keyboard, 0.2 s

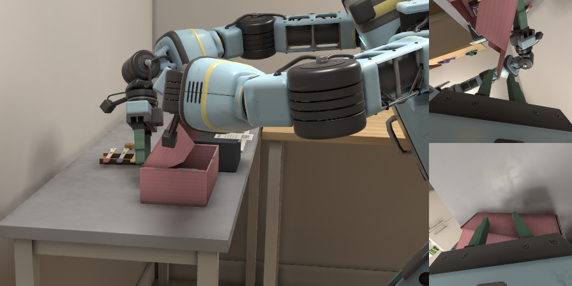R -145 412 1497, 7 90 -43, 11 42 90, 50. L -48 244 1365, -1 20 98, -85 -51 9, 30. Base. Camera 1250, 1 24 97, 100 -2 0

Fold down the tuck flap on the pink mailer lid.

R> d5 r2 s1 L> d1 f2 w13
